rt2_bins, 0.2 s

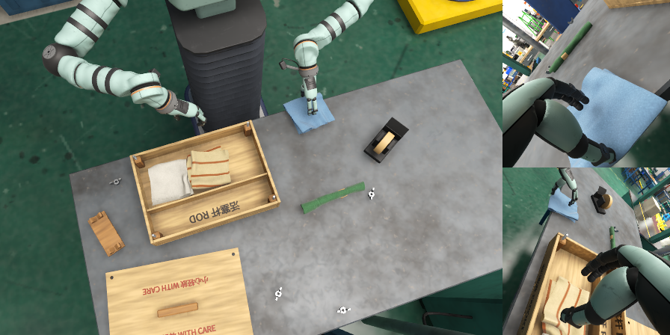R 418 -200 1063, -3 -8 -100, 42 91 -9, 50, tips 13 8 105, 17 71 105, 4 70 105. L 395 212 881, 9 1 -100, -100 1 -9, 67, tips 12 0 105, 18 -79 105, 4 -79 105. Base. Camera 933 -185 2091, -29 11 -95, 31 95 1

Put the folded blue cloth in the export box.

0 128 128 128 128 128 128 95 128 128 128 128 128 128 128 128 128 119 128 125 128 102 128 42 128 128 128 128 128 128 127 128 128 128 128 128
